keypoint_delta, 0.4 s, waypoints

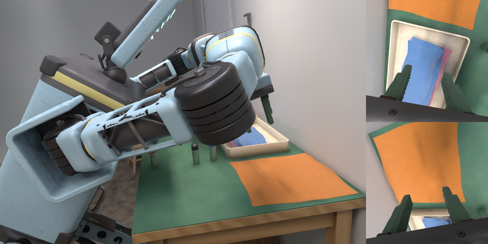R 177 220 678, 26 97 2, -96 26 -7, 51. L 167 221 883, 25 97 1, -97 25 -6, 51. Base. Camera 1178, -3 27 96, 99 11 0

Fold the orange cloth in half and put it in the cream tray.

R586540401453523498448493499 L585543400450493500454521498 B500500500
